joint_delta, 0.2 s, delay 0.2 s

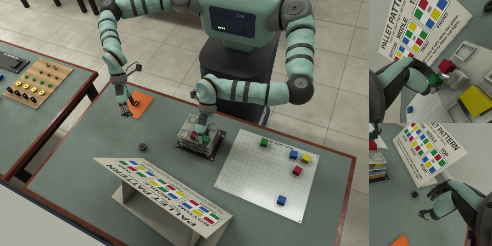R joints 66 76 -54 105 94 -60 46, 560 -249 149, -5 14 -99, 94 33 0, 38, tips 12 13 105, 18 64 105, 3 64 105. L joints 83 38 -72 102 77 -111 113, 549 63 105, 1 19 -98, -100 1 -1, 24, tips 13 -22 104, 18 -58 106, 4 -59 105. Torso joints 205. Base. Camera 1018 314 1008, -46 -32 -83, -44 89 -11

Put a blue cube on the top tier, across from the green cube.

R500500500500500500501501t500500500i500500500 L509527512523523491498514t500508500i500493500m500494500 B500500500
